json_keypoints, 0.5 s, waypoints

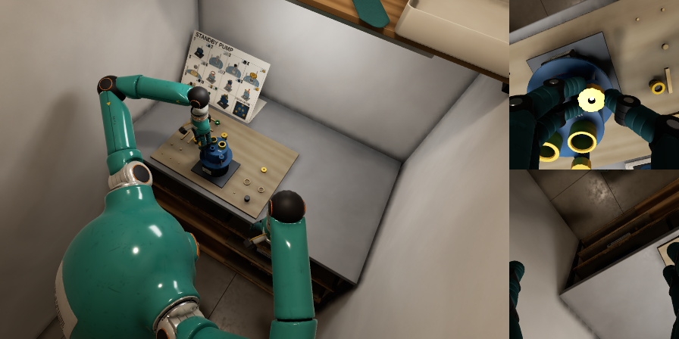R 325 -180 358, 0 0 -100, 0 100 0, 126, tips 0 -75 146, 12 74 147, -12 74 147. L 364 356 182, 0 0 -100, -12 99 0, 14, tips 0 16 145, 12 -15 146, -12 -15 146. Base. Camera 72 -377 1145, 36 45 -82, 87 -49 11
{"right": {"points": [325.2, -180.1, 478.5, 325.2, -253.1, 358.5, 325.2, -107.0, 358.5], "thumb": [0.0, -74.9, 145.6], "index": [11.5, 73.6, 146.7], "middle": [-11.5, 73.6, 146.7]}, "left": {"points": [364.4, 356.5, 302.0, 362.4, 373.5, 182.0, 366.6, 339.4, 182.1], "thumb": [0.0, 16.3, 145.1], "index": [11.5, -15.0, 146.0], "middle": [-11.5, -15.4, 146.3]}, "base": [0.0, 0.0, 0.000]}

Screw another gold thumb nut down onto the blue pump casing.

{"right": {"points": [325.1, -180.4, 478.4, 325.1, -253.4, 358.4, 325.1, -107.3, 358.4]}, "left": {"points": [366.3, 355.5, 303.1, 374.9, 360.1, 183.1, 357.3, 350.6, 183.1], "thumb": [0.0, 4.0, 140.4], "index": [11.5, -6.8, 142.9], "middle": [-11.5, -5.3, 142.6]}, "base": [-0.1, 0.0, 0.000]}
